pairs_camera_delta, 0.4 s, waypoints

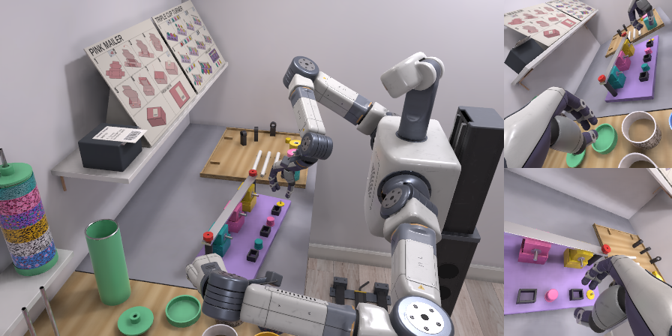R 95 72 1315, -4 87 49, -65 -39 65, 37, tips 15 20 124, 24 73 125, 6 73 125, -10 41 66, -22 40 60. L -88 264 917, -13 65 75, 31 74 -59, 5, tips 15 -37 124, 24 -57 125, 6 -56 126, -10 -40 66, -22 -39 60. Base. Camera 861, 1 -87 -50

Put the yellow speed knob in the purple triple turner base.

R: position x=-46 y=-81 z=+123 rotation rx=+0.1 ry=+1.4 rz=+0.4 grip=+1 thumb thumb_x=+0 thumb_y=+0 thumb_z=+0 index index_x=+0 index_y=+0 index_z=+0 middle middle_x=+0 middle_y=+0 middle_z=+0 ring ring_x=+0 ring_y=+0 ring_z=+0 little little_x=+0 little_y=+0 little_z=+0 | L: position x=+0 y=+0 z=+1 rotation rx=-0.1 ry=+0.0 rz=+0.0 thumb thumb_x=+0 thumb_y=+0 thumb_z=+0 index index_x=+0 index_y=+0 index_z=+0 middle middle_x=+0 middle_y=+0 middle_z=+0 ring ring_x=+0 ring_y=+0 ring_z=+0 little little_x=+0 little_y=+0 little_z=+0 | base forward=+0 left=+0 turn_left=+0.0
